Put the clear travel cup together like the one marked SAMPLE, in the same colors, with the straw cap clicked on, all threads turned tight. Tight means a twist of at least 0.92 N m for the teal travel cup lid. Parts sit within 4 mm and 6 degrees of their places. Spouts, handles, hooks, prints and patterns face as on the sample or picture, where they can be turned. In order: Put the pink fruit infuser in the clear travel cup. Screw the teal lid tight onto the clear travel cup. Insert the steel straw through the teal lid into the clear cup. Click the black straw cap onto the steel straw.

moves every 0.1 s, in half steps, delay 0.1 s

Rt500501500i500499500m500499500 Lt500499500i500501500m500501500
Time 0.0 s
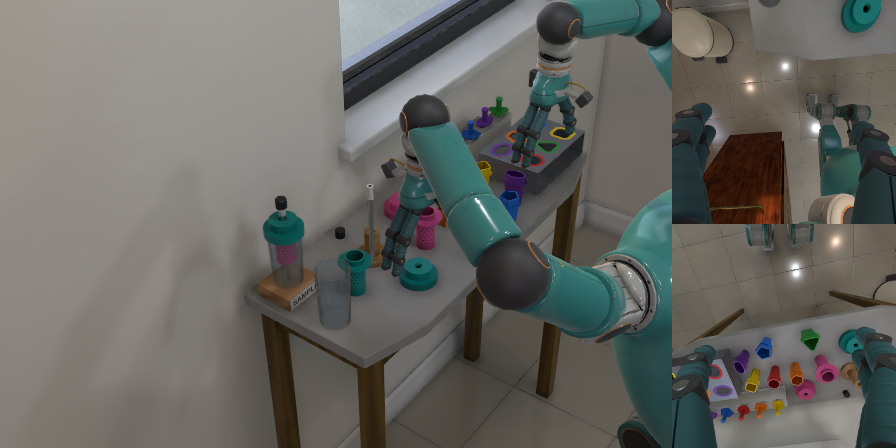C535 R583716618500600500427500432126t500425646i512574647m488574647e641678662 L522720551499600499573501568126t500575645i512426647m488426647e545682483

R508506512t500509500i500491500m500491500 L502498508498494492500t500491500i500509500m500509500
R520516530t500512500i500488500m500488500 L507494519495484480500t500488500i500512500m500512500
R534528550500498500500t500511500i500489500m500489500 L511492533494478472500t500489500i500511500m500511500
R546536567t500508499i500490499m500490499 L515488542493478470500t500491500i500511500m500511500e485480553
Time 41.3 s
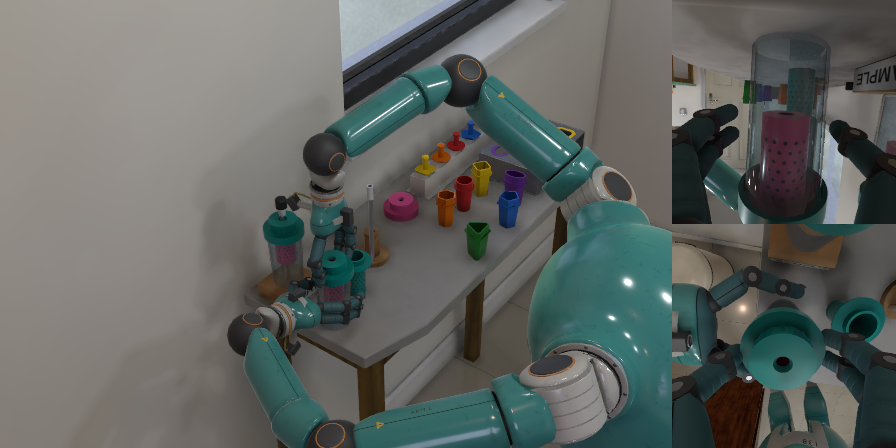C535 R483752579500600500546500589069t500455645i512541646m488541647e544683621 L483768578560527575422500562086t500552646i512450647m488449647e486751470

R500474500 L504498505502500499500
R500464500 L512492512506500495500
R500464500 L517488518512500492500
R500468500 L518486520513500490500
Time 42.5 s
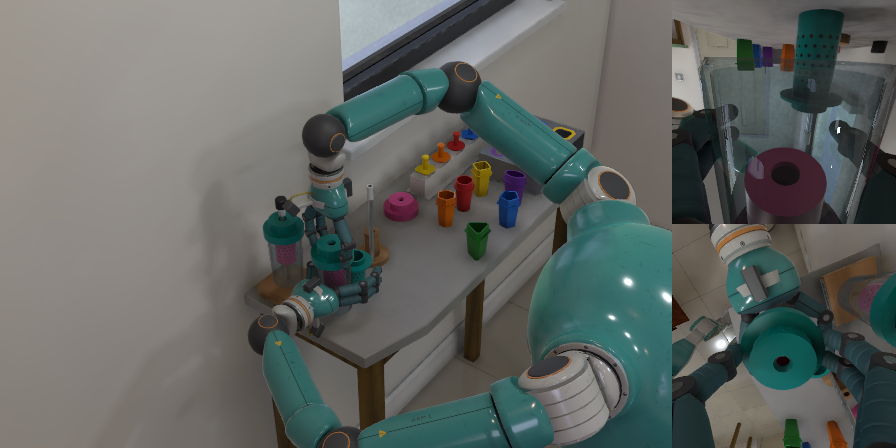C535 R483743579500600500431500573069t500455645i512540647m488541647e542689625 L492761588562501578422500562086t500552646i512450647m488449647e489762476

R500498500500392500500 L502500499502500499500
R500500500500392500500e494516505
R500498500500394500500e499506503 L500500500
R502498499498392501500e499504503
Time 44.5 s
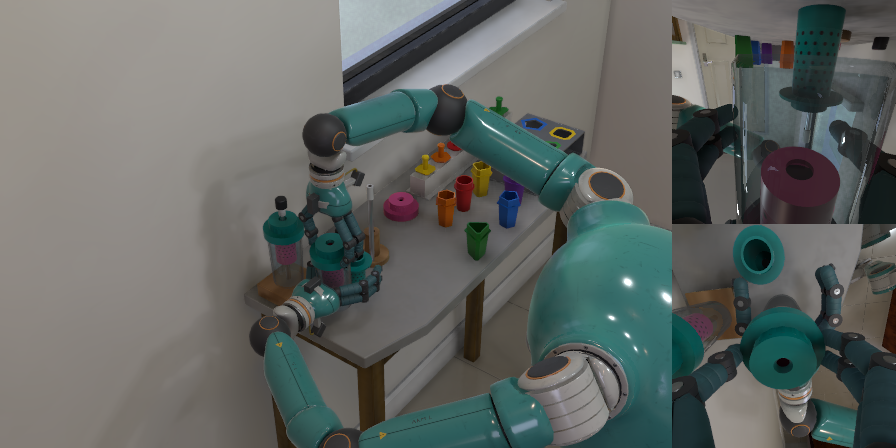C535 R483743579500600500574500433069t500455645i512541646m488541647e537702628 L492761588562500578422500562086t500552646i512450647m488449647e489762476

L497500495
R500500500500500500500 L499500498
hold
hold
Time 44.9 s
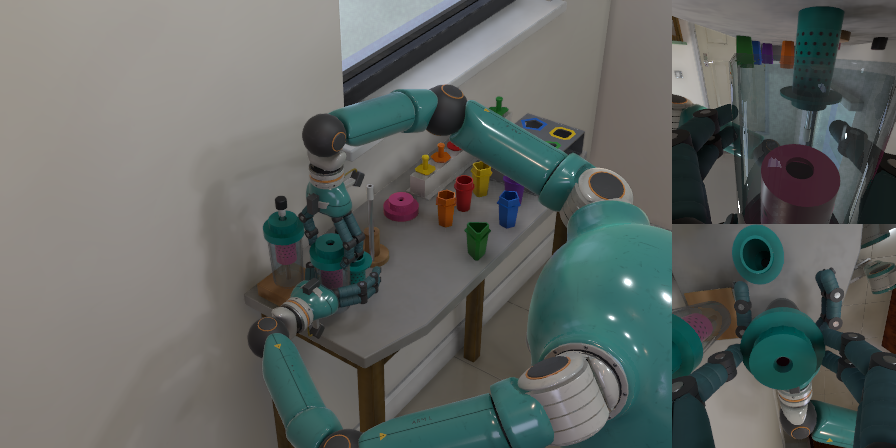C535 R483743579500600500574500432069t500455645i512541647m488541647e537702628 L491761587562500578422500562086t500552646i512450647m488449647e489762475

Lt500499500m500501500
Lt500488504i500505503m500506503
Lt500463506i500518507m500517507
Lt500440501i500530509m500530509
R498498501 Lt500426487i500532506m500533506
Lt500437479i500525503
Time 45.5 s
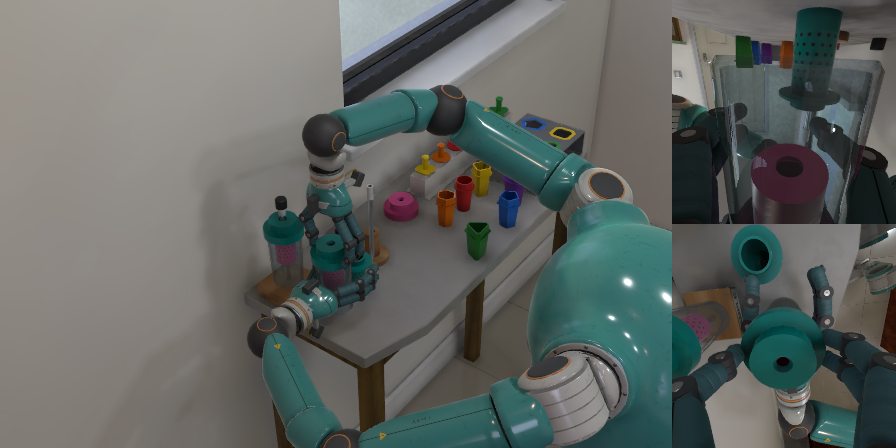C535 R483743578501600499574499433069t500456645i512541646m488541647e537702628 L491761587562500578422500562046t500524652i512462653m488461653e489762475

Lt500438475i500524501m500526501
Lt500431477i500531499m500529500
Lt500429480i500562487m500557489
Lt500444487i500598430m500599434
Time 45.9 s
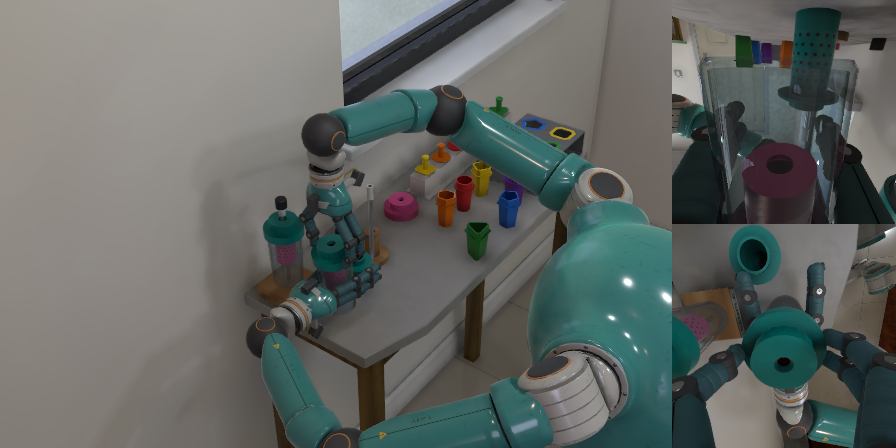C535 R483743578501600499574498433069t500456645i512542646m488542647e537702628 L491761587562500578422500562069t500540656i512454656m488453656e489762476

Lt500454486i500574378m500579379
Lt500457482i500529369m500534368
Lt500465485i500504385m500504383
Lt500472487i500497396m500497395
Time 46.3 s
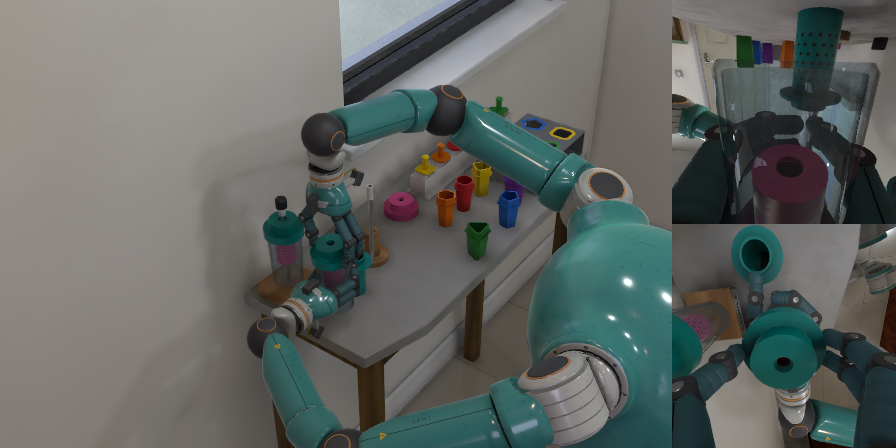C535 R483743578501600499574499433069t500456645i512541646m488542647e537702627 L491761587563500578422500563000t500523649i512510624m488510624e489762476

Lt500471486i500488396m500487395
Lt500472487i500480396m500479395
R499500503503508501500t500533493i500472495m500471494 Lt500472489i500478398m500477397
R499500503503544501500t500527495i500477496m500476495 Lt500472491
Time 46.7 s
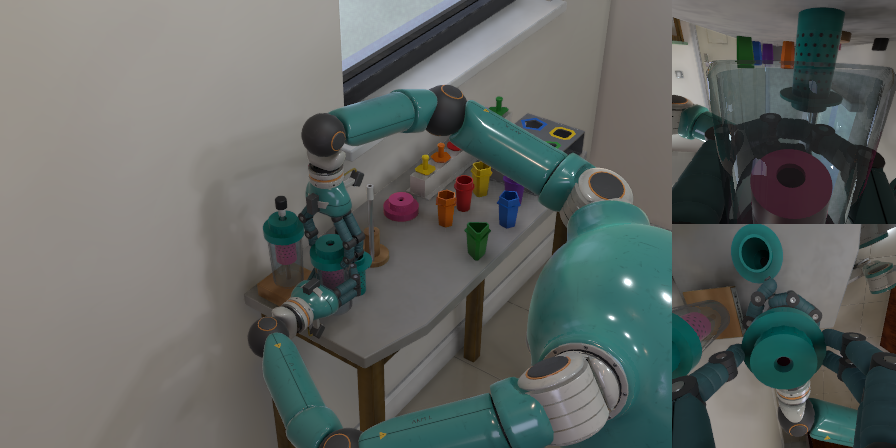C535 R483743578500600499574499433069t500456645i512541646m488542647e537702627 L492761587563500578422500563000t500514641i512511622m488511623e489762475

R499500503503582501500t500520498i500482498m500482497e507486501 Lt500471491
R500500504501600502500t500515499i500486499m500485498 Lt500469490i500478398
R499500503500606500500t500512499i500488499m500487498 Lt500469490
R499502503502606499500t500510499i500489499m500488498e507482497 Lt500469490
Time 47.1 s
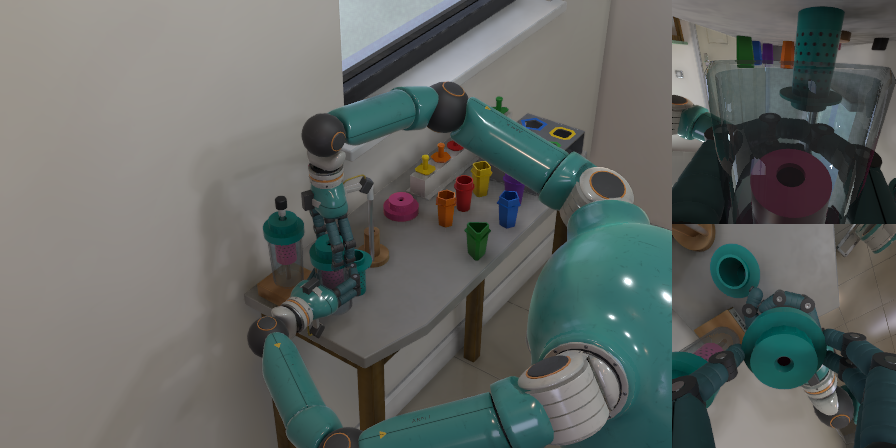C535 R483743578500600500533500406070t500455645i512542646m488542647e538700627 L491761587563500578422500563000t500514642i512511622m488510623e489762476

R499502503502606499500t500509500i500490500m500489499
R501500502500606500500t500508500i500491500m500490499 Lt500471489
R500500504500606500500t500507500m500491499e506486499 Lt500471490
R500500504500604500500t500507500i500492500 Lt500471491
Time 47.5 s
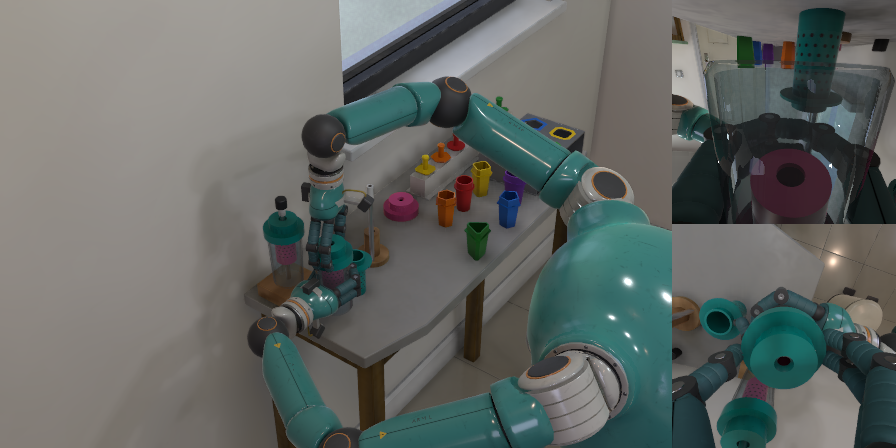C535 R483743578500600500458500409071t500455646i512542647m488542647e539697627 L492761587563500578422501563000t500515643i512510622m488510623e489762476

R499500503500604500500t500506500 Lt500469489
R499500503500606500500e506482495 Lt500469489
R499500503500606500500 Lt500470490
R501500502500606500500i500493499m500492499 Lt500471491
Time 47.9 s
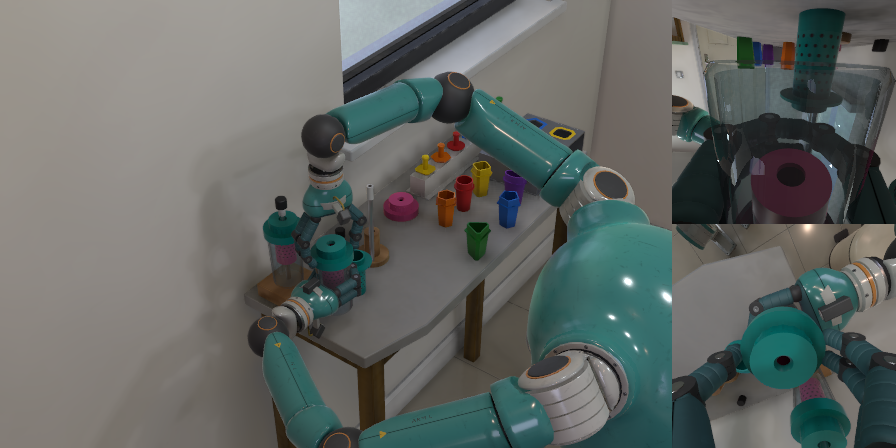C535 R483743578500600500407500464071t500454646i512542647m488542646e540694626 L492762587563501578422500563000t500515643i512510622m488510623e489762476

R501502502500606500500e509480496 Lt500469489
R500502500500604500500
R502500499500604500500m500494500 Lt500467487
R502500499500604500500e508482494 Lt500469489
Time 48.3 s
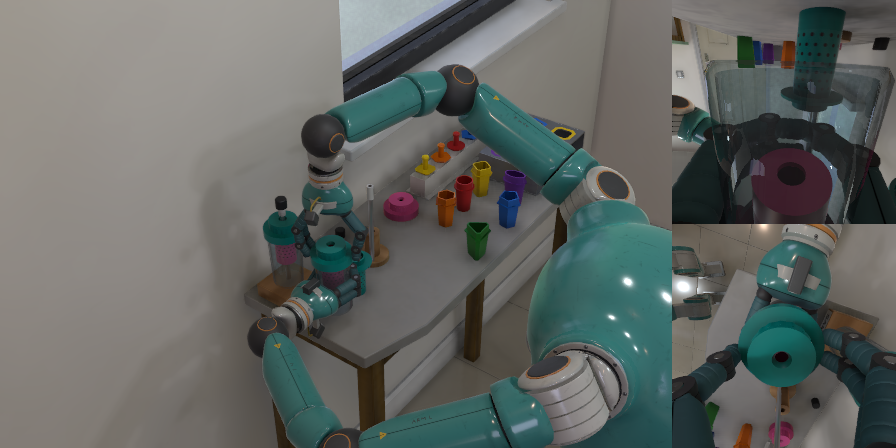C535 R483744579500600500412500548071t500453646i512542647m488540646e542689625 L491761587563500578422500563000t500515643i512510622m488510623e489762475

R501500502500606500500 Lt500469489
R499500498500606500500
R500500500500598500500e507482490
R497500499500564500500
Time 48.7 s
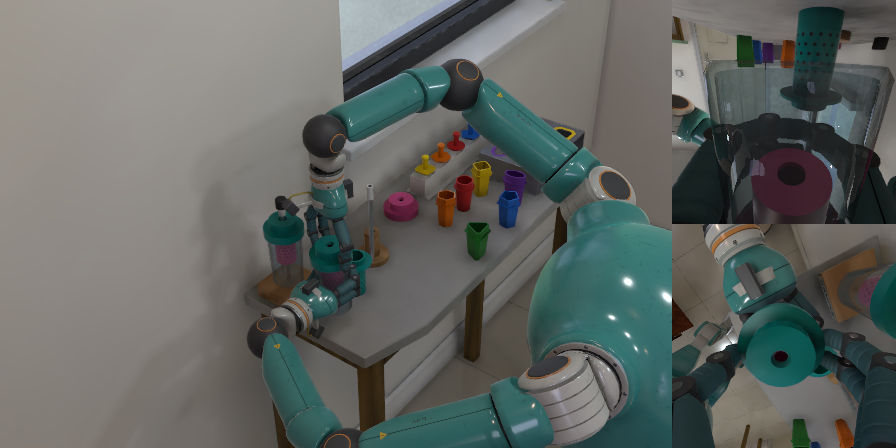C535 R483744579500600500462500592071t500453646i512541647m488540646e543687624 L491761587563499578422500563000t500515643i512510622m488510623e489762475

hold
R500500500
hold
Rt500512499i500493499m500492499
Rt500523497i500484498m500484498
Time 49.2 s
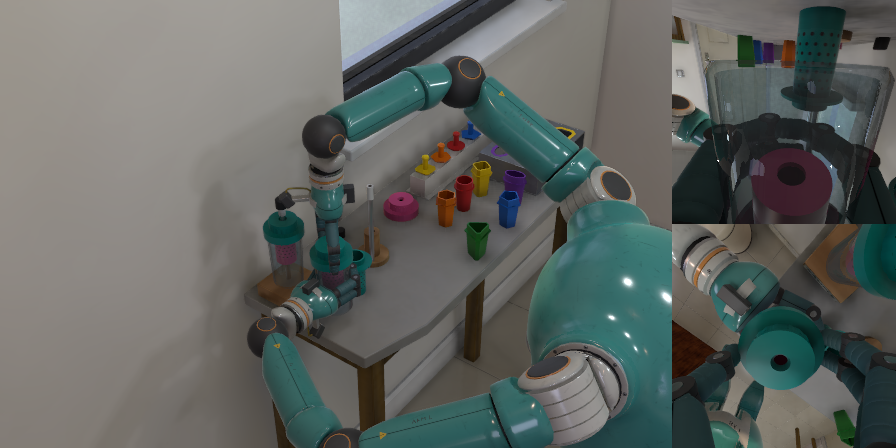C535 R483744579500600500488500599071t500453646i512541646m488541646e544685623 L491761587563500578422500563000t500515643i512510622m488510623e489762476

R500500500500506500500t500536493i500475496m500474495
R500500500500520500500t500539490i500471494m500471493
R500498500500536500500
R500498500500542500500m500471493
R498500501500540500500
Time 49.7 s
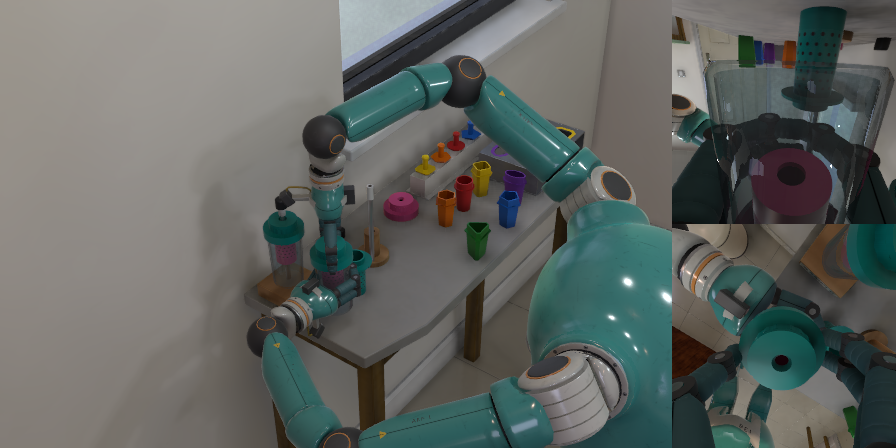C535 R483744578500600500500500600068t500455645i512540646m488540646e544684622 L492761587564500577423500564000t500515643i512510622m488510623e489762476

R498500501499528498500t500537491m500470493
hold
Lt500471489
Lt500472491
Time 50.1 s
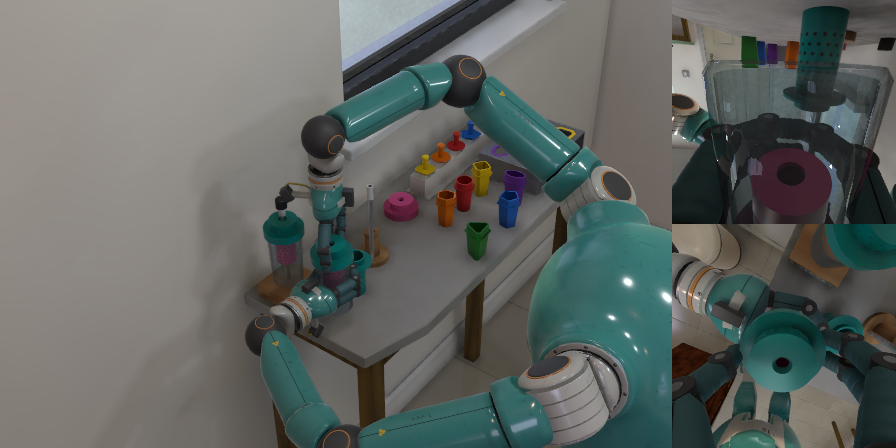C535 R483744579500600500515500599069t500455645i512540646m488541646e544684622 L492761587565500576424500565000t500514643i512510622m488509623e489761477

hold
R503498501498512501500
R503500501498514501500e505490497 Lt500468487
R500500500500516500500 Lt500467486
R500498500500516500500 Lt500469489
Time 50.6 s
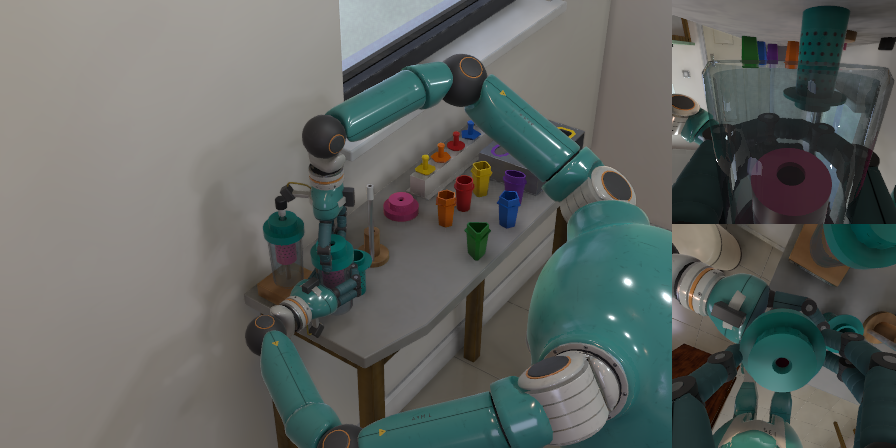C535 R483744579500600500517500599069t500455645i512540646m488541646e544683622 L492761587565500576424500565000t500515644i512510622m488509623e489761477

hold
Lt500471490
hold
R500500500 Lt500469487
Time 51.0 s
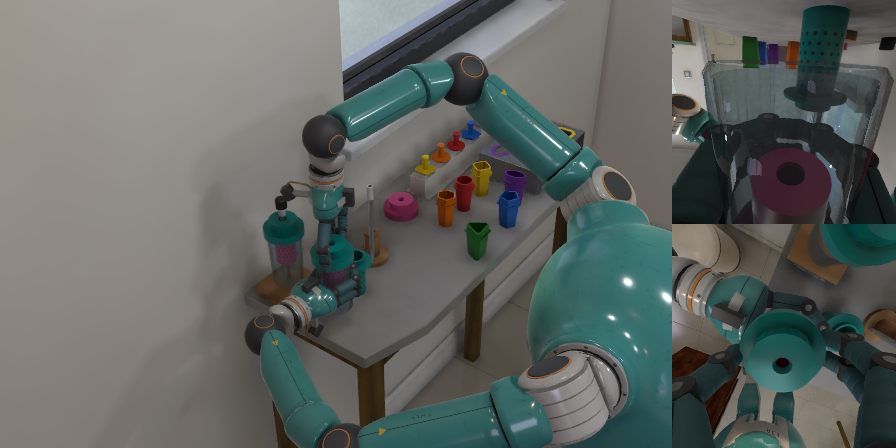C535 R483744579500600500519500598069t500455645i512540646m488541646e544683621 L492761587566500575425500566000t500514643i512510622m488509623e489761477

Lt500481495i500502402m500501400
Lt500492500i500519418m500521416
Lt500514508i500531452m500533453
Lt500541507i500512504m500514503
Lt500549500i500457531m500459530
Lt500533496i500415522m500417522
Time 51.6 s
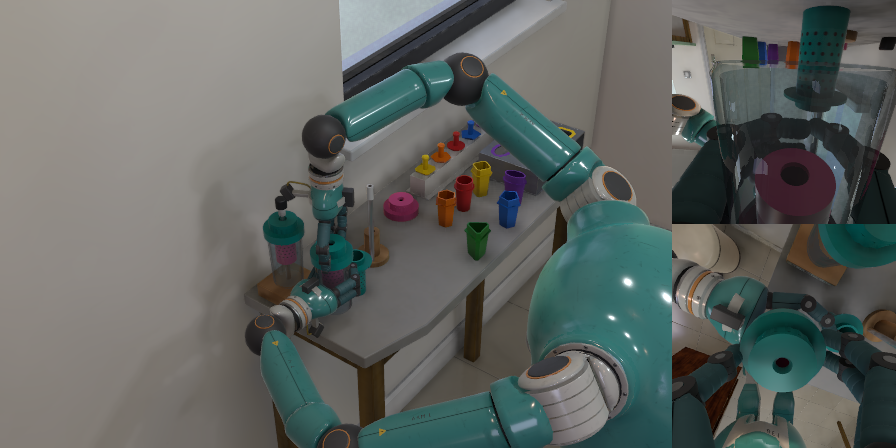C535 R482744579500600500519500598069t500455645i512540646m488541646e544683621 L492761587566500576424500566011t500541650i512512625m488512625e489761477

Lt500518495i500418512m500419511
Lt500509497i500442495m500437493
R500498500498504501500 Lt500504499i500477494m500475493
R500498500 L498500496t500501500i500493498m500493498
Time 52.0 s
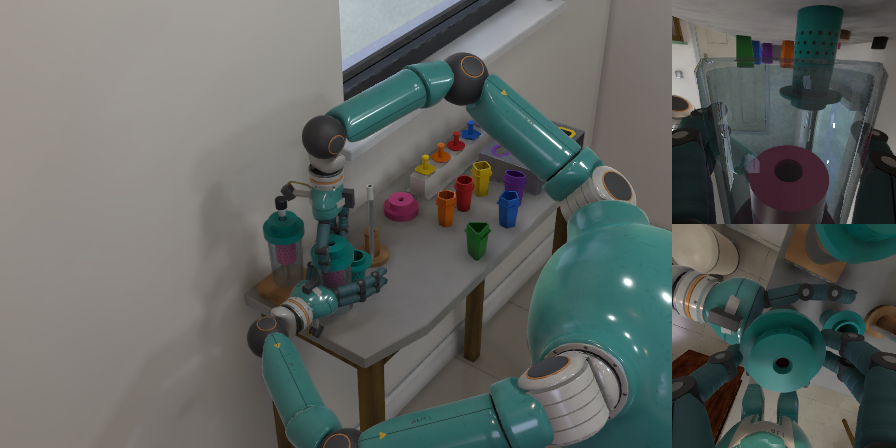C535 R483744579500600500523500597068t500455645i512540646m488541646e544683621 L491761587562500578422500562126t500575645i512429648m488427647e489762475

L485500481
L468500460m500502501
L453502440i500501500e497486469
R500500500 L443502429
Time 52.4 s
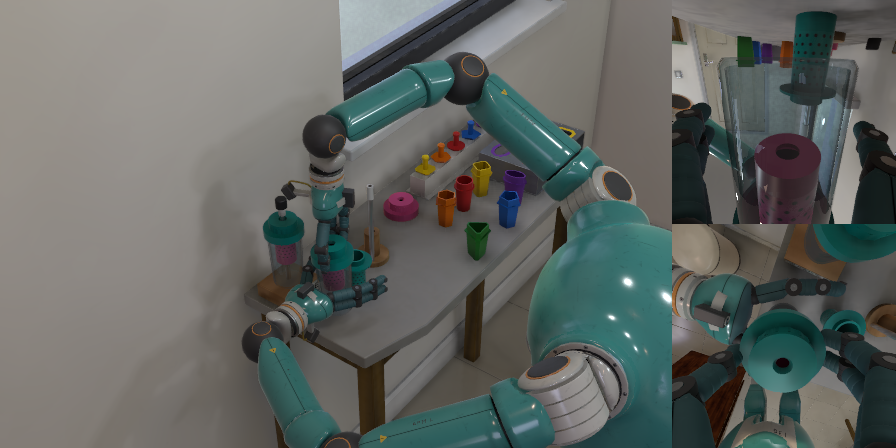C535 R483744579500600499524501597068t500455645i512540646m488541646e545683622 L487761581562500578422500562126t500575645i512425647m488425647e489760470

R500514500 L442500426
R500528500503500501500 L442500426
R498534501503500503500 L440500426
R497532499502498504500 L441500428
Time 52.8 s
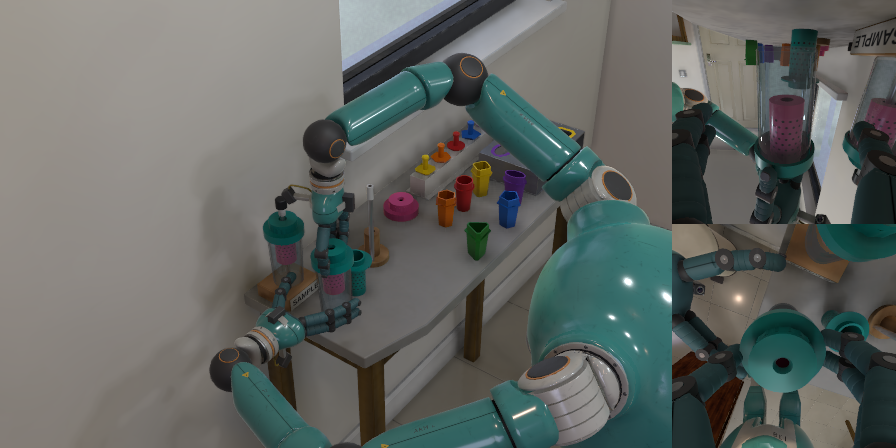C535 R483747579499600500524500597068t500455645i512540646m488541646e544684622 L475761567562500578422500562126t500576645i512426647m488426647e488759465

R498526501 L453500440
R500516500 L467500456
R500508500 L481500478
hold
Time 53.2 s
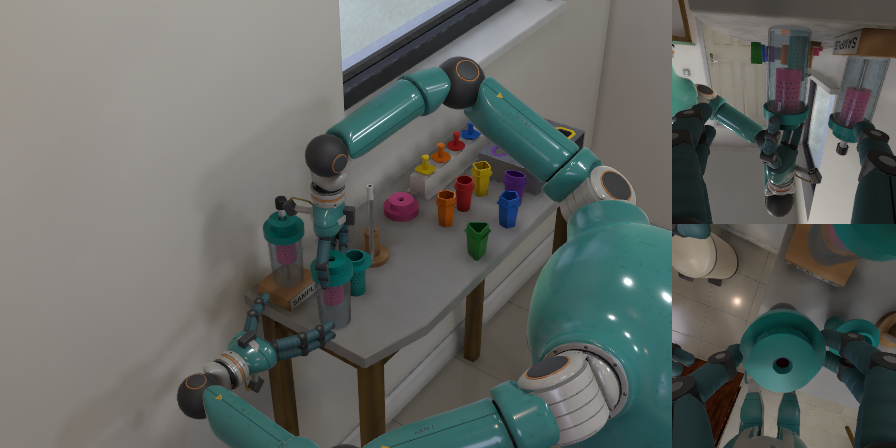C535 R482753579498600501523500597068t500455645i512540646m488541646e543686623 L465761554562500578422500562126t500576645i512426647m488426647e488756463

R500500500 L500500500
hold
R500502500t500528495i500478496m500477496 L500500500
Rt500510499i500492499m500492499
Rt500499500i500501500m500501500
Rt500498500i500502500m500502500
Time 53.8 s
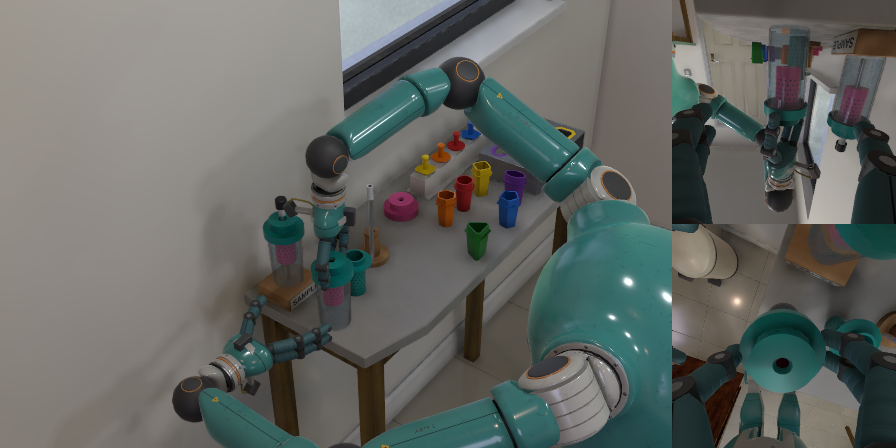C535 R482753579498600501523500597071t500454645i512541646m488542646e543686623 L464761553562500578422500562126t500576645i512426647m488426647e488756463

Rt500497500i500503500m500503500
Rt500497500i500504500m500504500
Rt500491500i500511500m500511500
Rt500492500m500509500
Rt500496500
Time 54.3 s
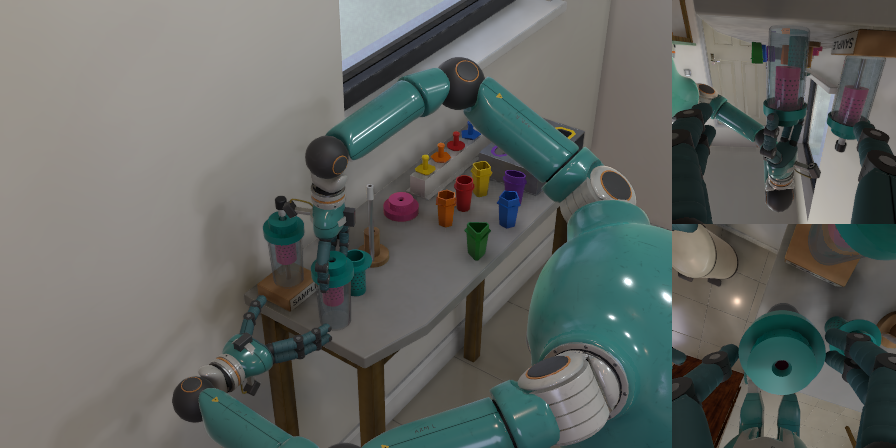C535 R482753579498600501523500597085t500447645i512548647m488549646e543686623 L464761553562500578422500562126t500576645i512426647m488426647e488756463

Ri500503500m500502500
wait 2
R500496500
R500476500
R500456500
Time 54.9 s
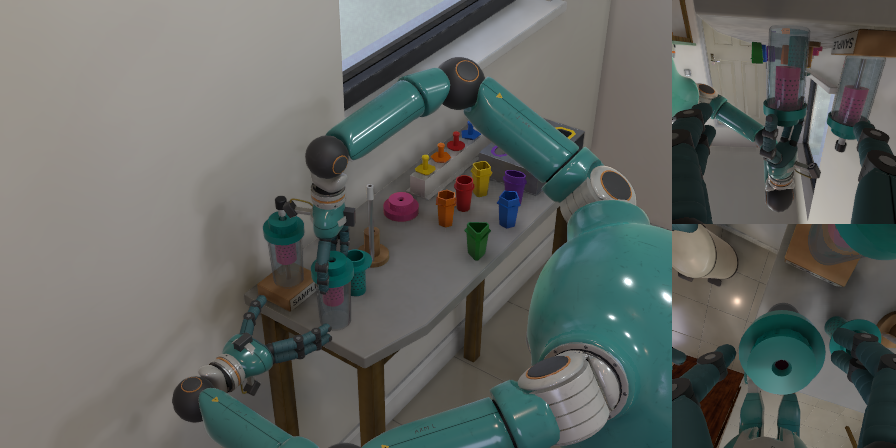C535 R482753579498600501523500597091t500445645i512553647m488553646e543686623 L464761553562500578422500562126t500576645i512426647m488426647e488756463

R500448500
R502450499
R502470499
R500490500
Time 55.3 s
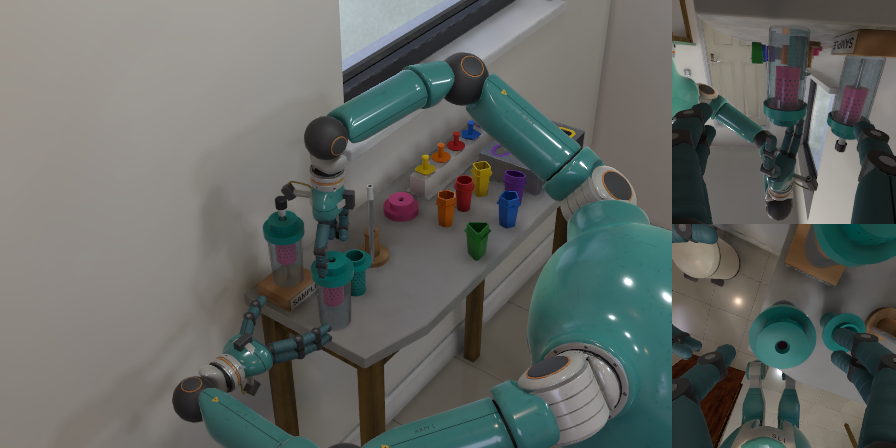C535 R482743579498600501523500597091t500445645i512553647m488553646e545683622 L464761553562500578422500562126t500576645i512426647m488426647e488756463

hold
hold
R504494509500486500500t500506500i500496500m500495500
R510484522500470500500t500514500i500488500m500487500
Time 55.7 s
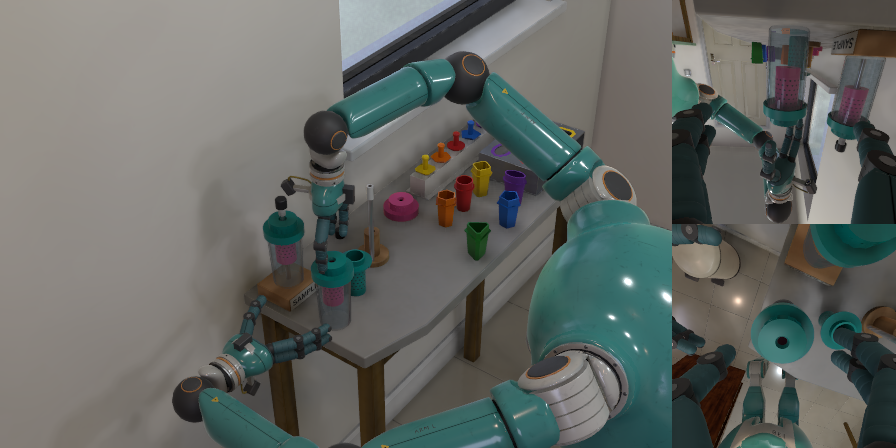C535 R482742579498600501522500598091t500445645i512553647m488553646e545682622 L464761553562500578422500562126t500576645i512426647m488426647e488756463

R516476535500462500500i500488500e516510535
R520470544500462500500i500488500m500487500
R523466549499464498500i500488500m500488500
R524464553499464498500t500502500i500488500m500489500
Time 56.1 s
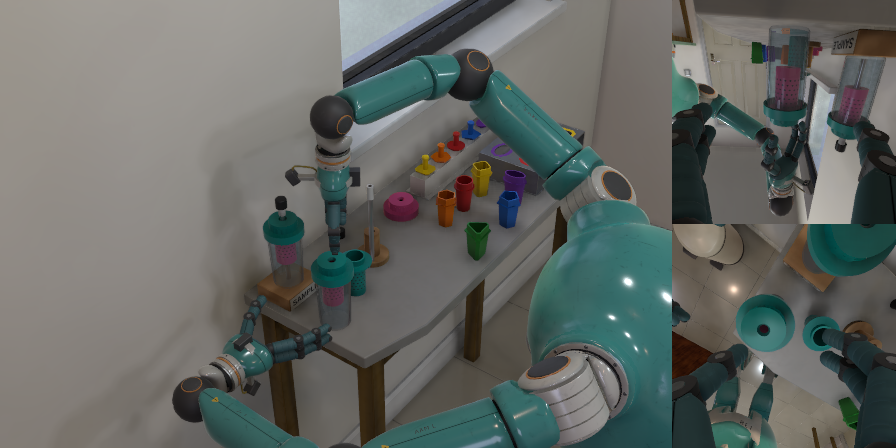C535 R486736587498600500495500600064t500458645i512541647m488539646e550684630 L464761553562500578422500562126t500576645i512426647m488426647e488756463

R524464553500464500500t500505500i500495500m500495500
R525466555502462499500t500510500i500495500m500496500
R526472556501462497500t500509499i500494499m500494499
R528480560499464498500t500502500i500498500m500498500e535502532
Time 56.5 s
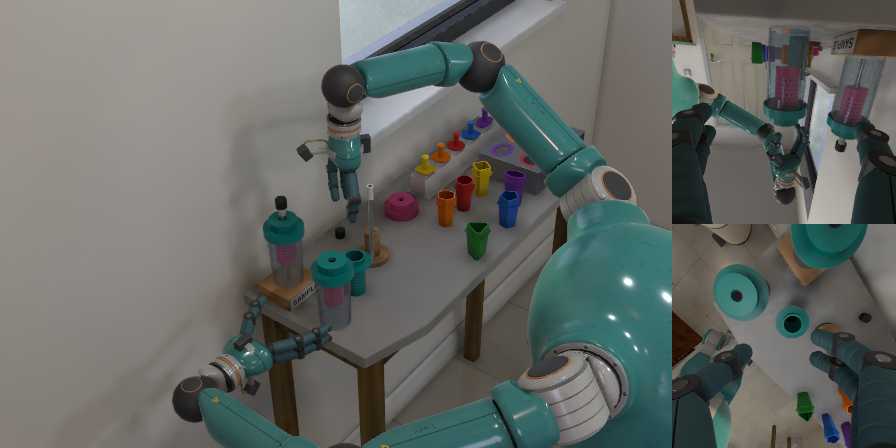C535 R491729597498600500471500596053t500463645i512533647m488532646e555684635 L464761553562500578422500562126t500576645i512426647m488426647e488756463

R528494560500464500500t500504500i500496500m500497500
R528506560502464499500t500501501i500501501m500502501
R524516557502464499500i500501500
R523518551502462499500
